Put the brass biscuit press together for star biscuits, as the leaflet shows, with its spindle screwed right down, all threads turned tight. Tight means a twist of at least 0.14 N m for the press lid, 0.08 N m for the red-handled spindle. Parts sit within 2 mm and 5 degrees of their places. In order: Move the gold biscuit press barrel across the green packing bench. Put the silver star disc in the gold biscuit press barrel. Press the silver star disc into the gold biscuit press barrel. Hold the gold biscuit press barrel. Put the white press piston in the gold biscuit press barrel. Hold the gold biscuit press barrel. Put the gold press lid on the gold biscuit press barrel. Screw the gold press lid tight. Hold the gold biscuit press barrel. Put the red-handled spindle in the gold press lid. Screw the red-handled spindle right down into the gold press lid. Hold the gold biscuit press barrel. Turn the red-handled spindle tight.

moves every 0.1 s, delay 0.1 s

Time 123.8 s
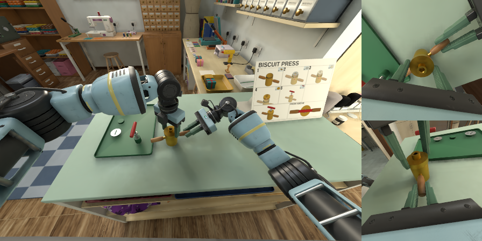C546 R504608336416548473469500595019e582592281 L490602331499600500577501437059e420546298

hold
hold
L501500499500501500513
hold
hold
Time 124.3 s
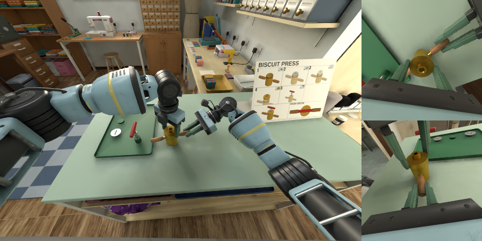C546 R504608336416548473470500595019e582592281 L490601331499600500577501436066e420546298

hold
L499499500
L499493500
L499485500500498499500
L497480500500493500503
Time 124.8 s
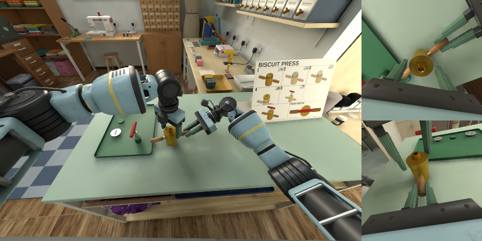C546 R504608336417548473469500595019e582592281 L490600331499600500577501436072e420546298

L494478500500486500506
L486482500500475500500
L477487500499466500504e481492495
L475492500499462500500e479493494
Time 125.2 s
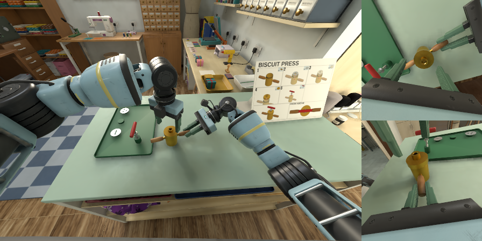C546 R504608336416548473469500595019e581592281 L487592331500600500589500455078e417542298

L478495500500461500505e481495494
L480498499500460500500
L481498500500460500504
L482498500499460500500
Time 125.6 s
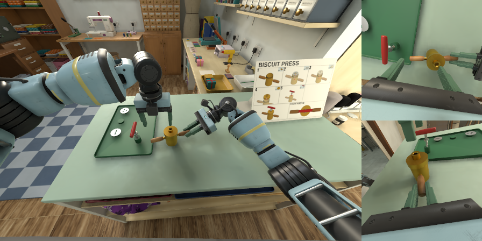C546 R504608336416548473469500595019e582592281 L477589331500600500599500512087e408540295

L483498500499460500504
L483499500500461500500e485497493
L482499500500461500505e487496494
L480498500499460500500e486497493
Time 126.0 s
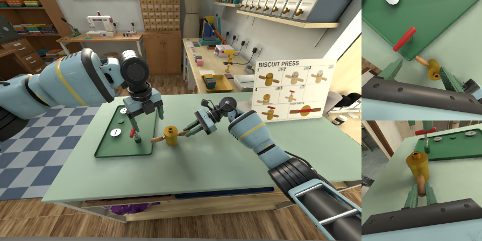C546 R504608336416548473469500595019e582592281 L469589331501600500575500566095e402540292

L478499499499460500500
L475498499500462500500
L473499499500465501500
L478499500499473501500
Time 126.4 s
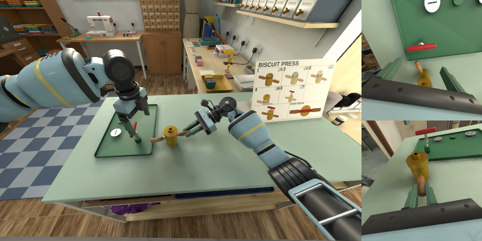C546 R504609336416548473469500595019e582592281 L460588331501600500524500597100e394539288

L485500500499483500500
L492500500500492500500
hold
hold
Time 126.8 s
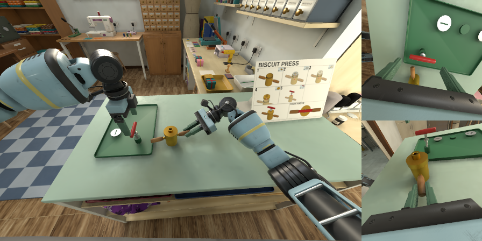C546 R504609336416548473469500595019e582592281 L452588331500600500495500600100e390540285

L500500500500500500500
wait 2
L498508501500500500496
L497516502e498504499
L497519501
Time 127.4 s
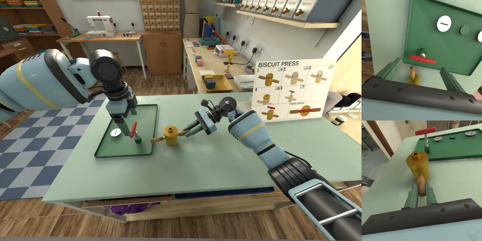C546 R504609336416548473469500595019e582592281 L452589331500600500495500600099e389540285

L498518501
L499516500
L500513500
L500507500
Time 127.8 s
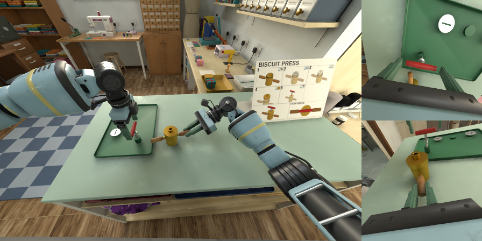C546 R504608336416548473469500595019e582592281 L451596331500600500495500600096e389543285

hold
hold
L500500500500500500476
hold
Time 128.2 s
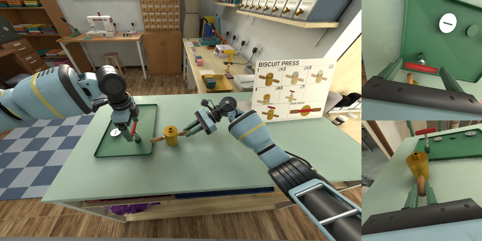C546 R504608336416548473469500595019e582592281 L451598331500600500495500600095e389544285

hold
hold
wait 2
L500492499500501501500
L501483499500500501500
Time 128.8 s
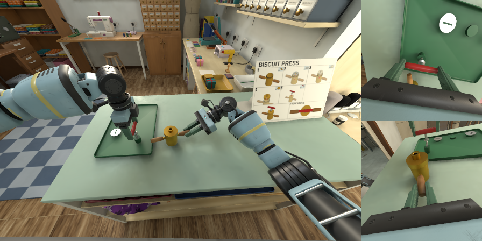C546 R504608336416548473469500595019e582592281 L451598331500600500495500600079e389544285

L503473499500496500500
L506468500500491500500
L517468500500478500500e514482508
L528472500500465500500e520482511
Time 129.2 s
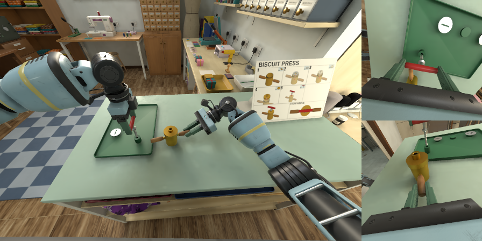C546 R504608336416548473469500595019e582592281 L453588331500600500489500599079e390539286

L531477499500460500500e523484512
L529483499499458500500e523488511
L526486500500457499500e522490510
L526488500500457499500e520491509
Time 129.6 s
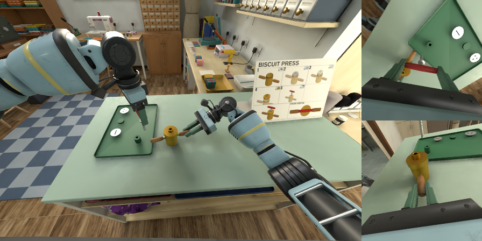C546 R504608336417548473469500595019e582592281 L465578331499600500437500577079e400533291

L526489500500457500500e521490507
L527488500500458500500e523489507
L532488500500458500500e527489507
L535490500500460499500e530489507
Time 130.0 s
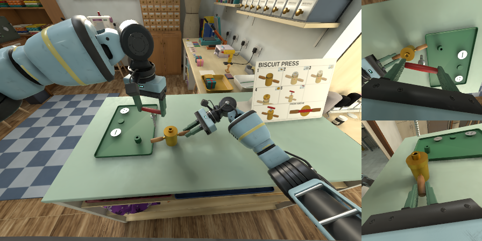C546 R504609336417548473469500595019e582592281 L476573331499600500403499523079e409528294

L531498499500467500500
L523506499500476500500
L512513500500487500500
L503514501
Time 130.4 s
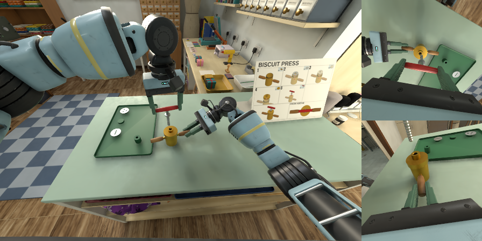C546 R504608336416548473469500595019e582592281 L490571330499600500404499474079e421526297

L500509500
hold
L500500500
hold
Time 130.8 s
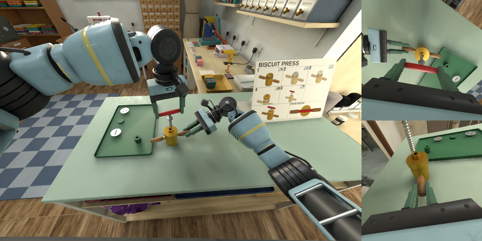C546 R504608336416548473469500595019e582592281 L490575331499600500404499470079e421528297

hold
L499500500
L497501501
L497502501
L498504501
L500505500
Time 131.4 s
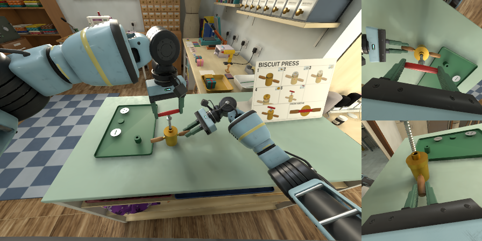C546 R504608336416548473469500595019e582592281 L490576331499600500404499470079e421528297

L500504500500499500500
L500504500
L500505500
L500505500
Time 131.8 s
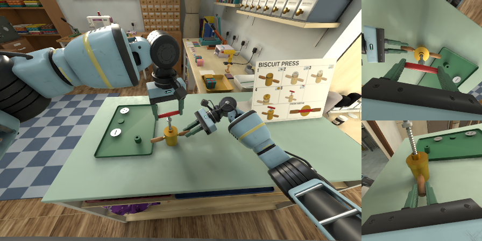C546 R504608336416548473469500595019e582592281 L490579331499600500405499470079e420529297

L500504500
R500500500500500500500 L500500500
hold
hold
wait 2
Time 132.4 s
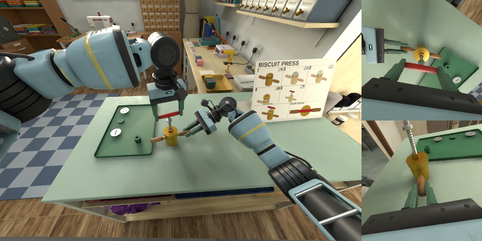C546 R504608336416548473470500595019e582592281 L490579331499600500405499470079e420530297

hold
L499500501500504500500
L499500501500523500500
L499501501501544500500
L499501500501553500500e498503500
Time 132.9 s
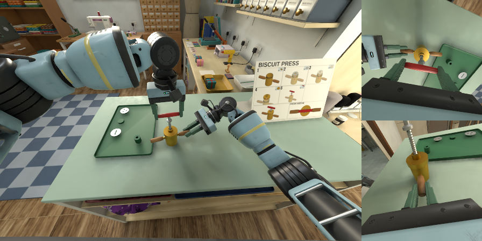C546 R504608336416548473470500595019e582592281 L490579331499600500400499494079e420530298

L499501500501554500500
L499501501501555500500
L499501501501555501500e499502500
L499501501501555501500
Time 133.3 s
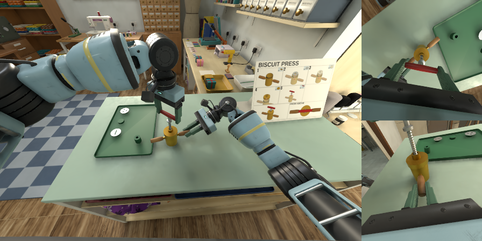C546 R504608336416548473470500595019e582592281 L489579331500600501428500569079e419533298

L499501501501555501500
L500501502501554501500e500503500
L500500502501550501500
L500500501501532500500
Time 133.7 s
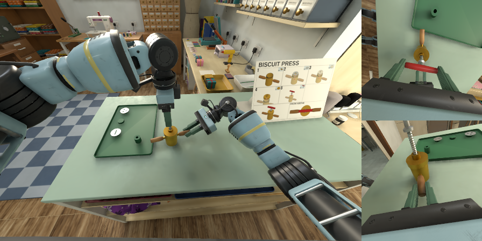C546 R504608336416548473470500595019e582592281 L489579331500600500501500600079e420534298

hold
L500500500501502500500
hold
L500500501501500500515
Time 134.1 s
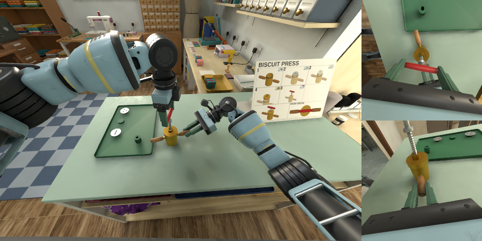C546 R504608336416548474470499595019e582592281 L489579331500600501521499598079e420534298

hold
hold
hold
L501500499
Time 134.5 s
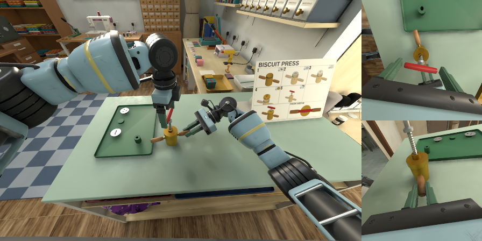C546 R504608336416548474470499595019e582592281 L489579332500600501520499598094e419534298

L505500498
L509500498
L513500499
L516500502e515495502
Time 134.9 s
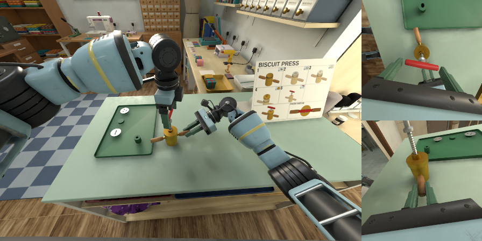C546 R504608336416548474470499595019e582592281 L492579331500600501520499598094e421534298

L513500510
L505500517499499500500
L489501514499493500500
L474501508500487500500
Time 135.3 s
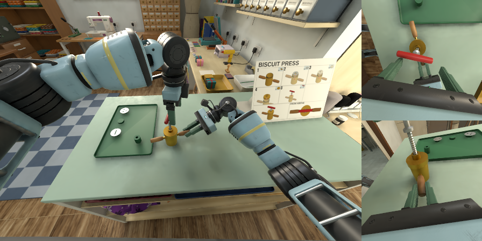C546 R504608336416548474470499595019e582592281 L495579336500600500518500598094e427533299

L466501510501485500500
L467501517500484500500
L478502524500484500500
L491502528500484500500
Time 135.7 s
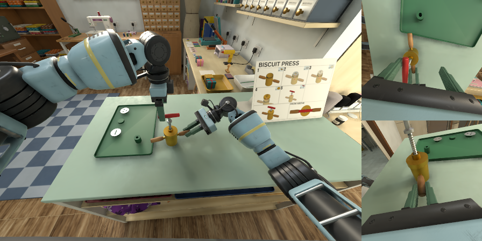C546 R504608336416548474470500595019e582592281 L482580342500600501495499600095e419534298

L505502525500484500500
L515501518500484500500
L521501504500485500500e521495502
L522501491501485500500e512495501
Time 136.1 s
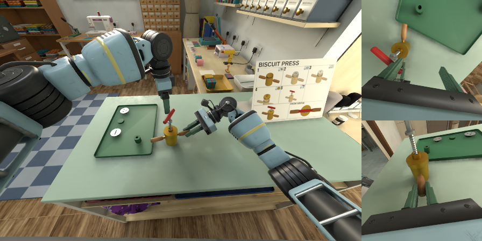C546 R504608336416548474470499595019e582592281 L485581351500600500471500596094e427535299

L515501478501484500500
L505502470500484500500
L490503468499484500500
L478502471500484500500
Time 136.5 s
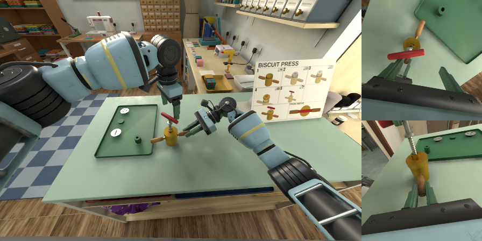C546 R504609336416548473469500595019e582592281 L490582341500600501449499586094e426534299

L469502481500484500500
L465502494499485499500e467501491
L468502508499485499500e477500493
L476501518499484500500e491500497
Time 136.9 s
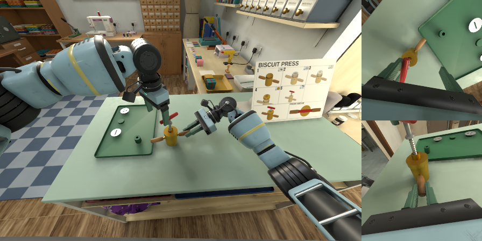C546 R504608336416548473470500595019e582592281 L477582335501600501430500572095e411535296

L490501523500484500500e505500502
L504501522500484500500e517499506
L516502514500484501500e521499506
L524501504500484500500
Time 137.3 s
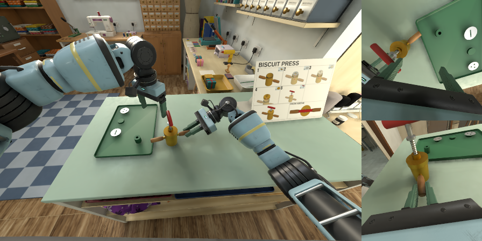C546 R504608336416548474470499595019e582592281 L474583344500600501415500552094e412535296

L525502490500485500500
L521501477500485500500
L511502467500484500500
L499502464500484500500
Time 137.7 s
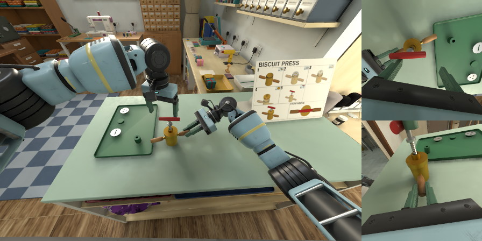C546 R504608336416548473469499595019e582592281 L484584338500600501405499531094e418535298

L485502468500484499500e471499491
L475502476500484499500e468499489
L470502489499484500500e472499489
L471502501499485500500
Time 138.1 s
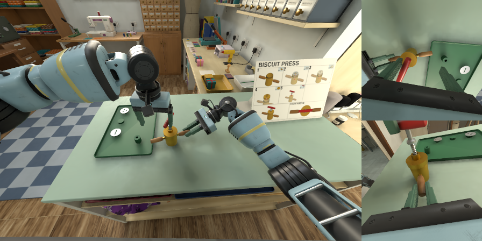C546 R504608336416548473469500595019e582592281 L477585325500600502400500507095e407535294

L480502514499485500500
L491502521499484500500
L506501521500484500500
L520502516500484500500
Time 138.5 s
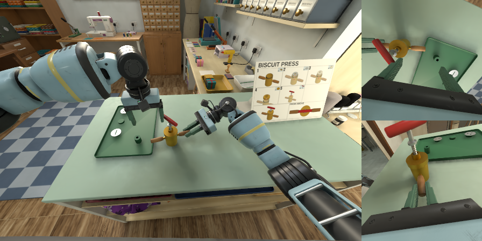C546 R504609337416548474470499595019e582592281 L470586332500600501402500483094e402536292

L529502505500484500500
L532502493500484500500
L527502480500485500500e513497504
L520502470500485500500e504497501
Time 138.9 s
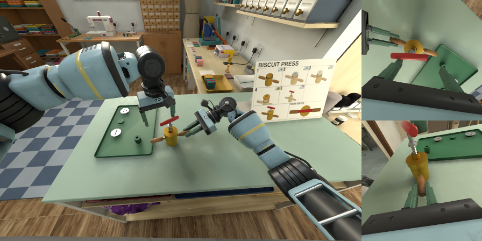C546 R504609336416548473469499595019e582592281 L482586332500600501409500459094e412536296

L507501465500484500500e494498498
L494501466500484500500e482499494
L482502475500484499500e475499491
L476502486499484499500
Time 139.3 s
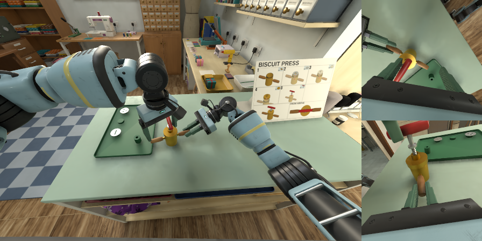C546 R504608336416548473469499595019e582592281 L483587318500600501421501439094e410534295

L477502502499484500500
L482502514500485500500
L494502522500485500500
L507502525499484500500
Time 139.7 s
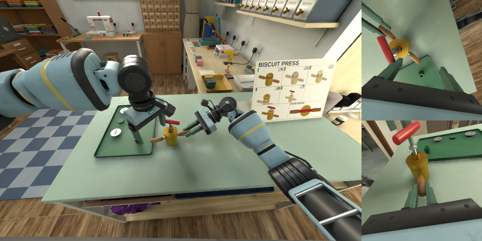C546 R504608336416548473470500595019e582592281 L474588320500600501438501422094e402535292

L522501520499484500500
L531501512500484500500
L535501499501484500500
L534502487501486500500e526497507
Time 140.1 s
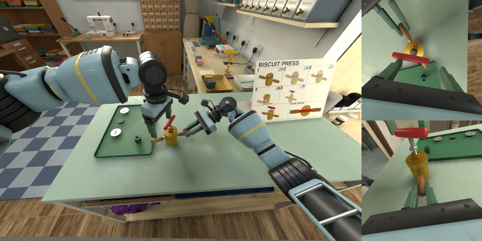C546 R504608336416548473469499595019e582592281 L485588327500600500459500409094e411536296

L523502476500492500500e514494503
L508502471500497500500e498496499
L492502472
L480502477
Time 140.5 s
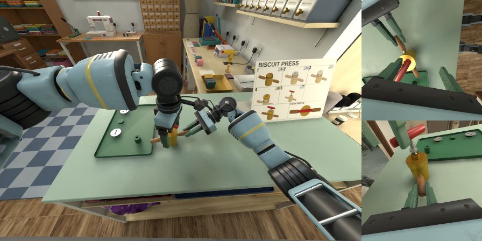C546 R504608336416548473469499595019e582592281 L492589316500600501469501405095e417534297

L473502490
L471502503
L476501516
L485501525
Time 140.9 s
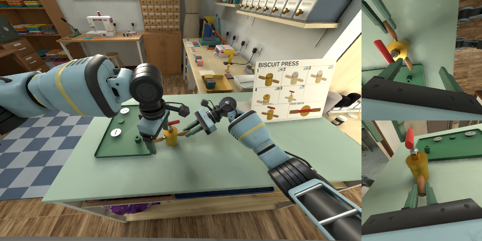C546 R504609336416548473470500595019e582592281 L481590314500600501469501405094e407535294

L497501527
L507501523
L513501516
L512501510
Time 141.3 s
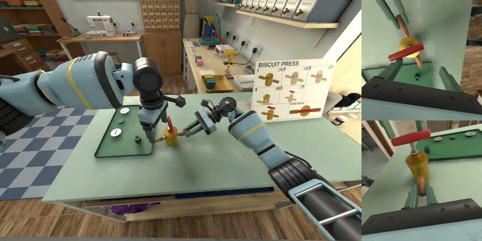C546 R504609336416548473470499595019e582592281 L481591324500600500469500405094e408537295

L505501508
L499500510
L501500514
L507500517e512496503
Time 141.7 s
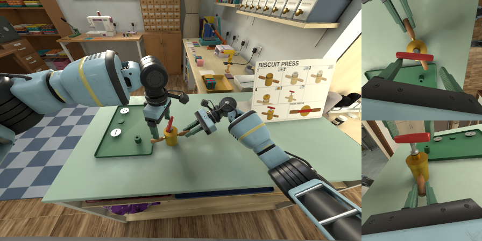C546 R504609336416548474470499595019e582592281 L482591329500600501469500405094e412537296

L512500511e515496504
L515499503
L512500498
L508500498
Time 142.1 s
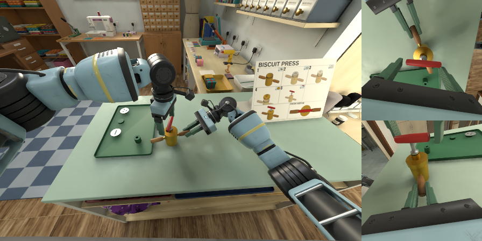C546 R504608336416548474469499595019e582592281 L488591332500600500469500405094e418536298

L504500498
L502500499
hold
hold
L500500500500498500500
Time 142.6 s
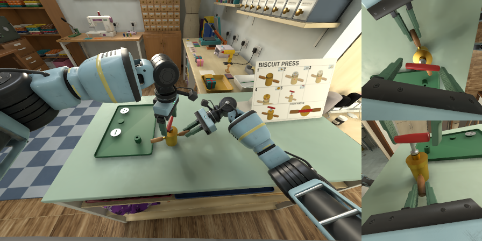C546 R504608336416548474469499595019e582592281 L489591332500600501469501405094e419536298

L500500499500496500500
L501499499500494500500
L501499499499491499500
L501499499499492499500
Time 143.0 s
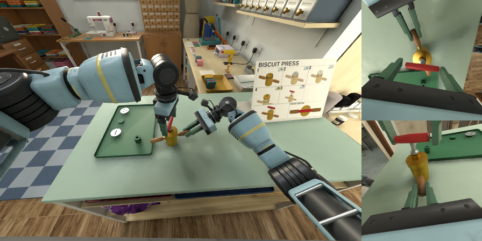C546 R504608336416548473469499595019e582592281 L489591331500600501474501403094e419536298

L501499499500495500500
hold
L500500500
L499500500500500500478
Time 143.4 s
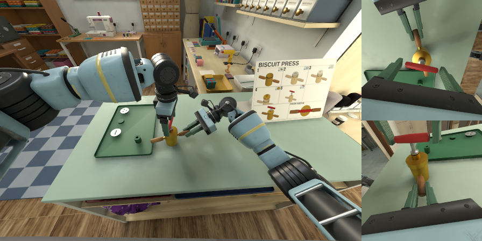C546 R504608336416548473469499595019e582592281 L490590331500600500482500402094e419536298

hold
L500500500
hold
L500500500500503500500
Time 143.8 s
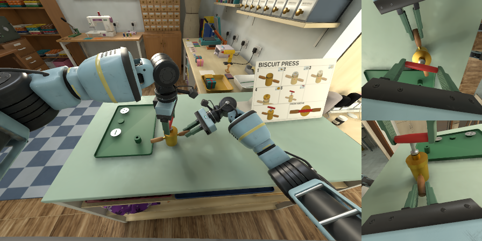C546 R504608336416548473469499595019e582592281 L490590331500600500482500402079e419536298

L500501500500517500500
L500501500500532500504
L500501500500539500500e500501500
L500501500500541500500
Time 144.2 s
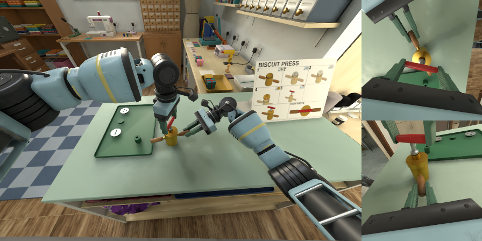C546 R504608336416548474469499595019e582592281 L490590331500600500458500409079e419537298

L500501500501541500500
L500501500501540500500e500499500
L500501501500535500500
L500501501500527500500
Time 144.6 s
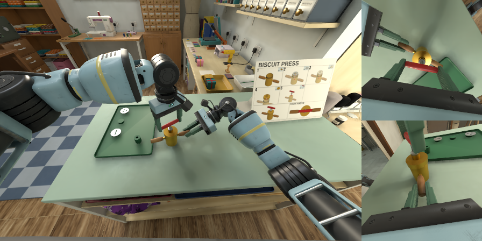C546 R504608336416548474470499595019e582592281 L490591331500600500413500450079e419537298

L500501500501516500500
hold
hold
hold
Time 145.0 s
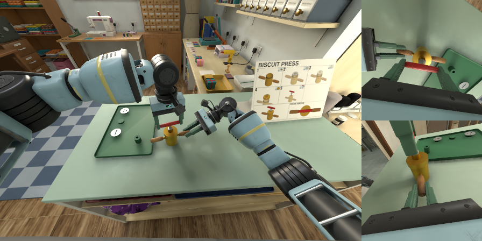C546 R504609336416548474470500595019e582592281 L490591331500600501404500473080e419538298

R500500500500499500521 L501500500499501500518
hold
L500500500
R500500500
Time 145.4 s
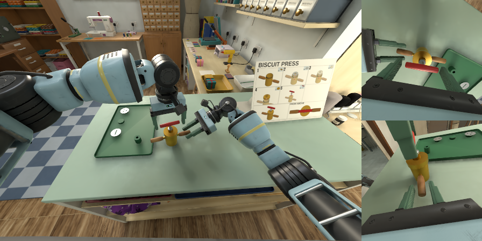C546 R504609336416548473470500595040e582592281 L490591331500600500404500473097e420538298

R503498501 L500496500
R507496502 L500488500
R514492504500500500505 L500482499503500499500
R520487506 L499480498506500497500
